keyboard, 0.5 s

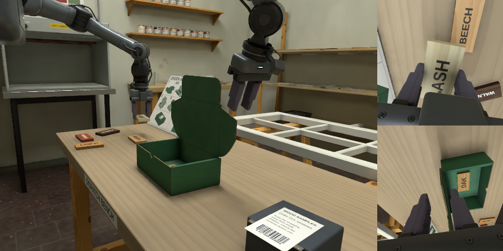R 130 99 701, -17 94 30, -86 0 -51, 34. L -211 245 1269, 0 100 0, -92 0 -40, 51. Camera 339, 0 22 98, 100 -2 0

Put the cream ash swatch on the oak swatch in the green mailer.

L> d33 r11 s136 q2 x10
